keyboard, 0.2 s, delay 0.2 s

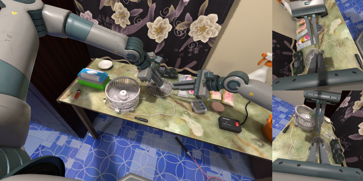R 206 488 463, -65 59 47, 32 -35 88, 12. L 127 469 474, 54 83 15, -31 36 -88, 4. Base. Head 17 48. Camera 612, 0 75 66, 100 0 0

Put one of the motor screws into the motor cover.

R> a6 r25 w7 k8 e5 j1 L> a46 w1 k2 q1 j6 z2
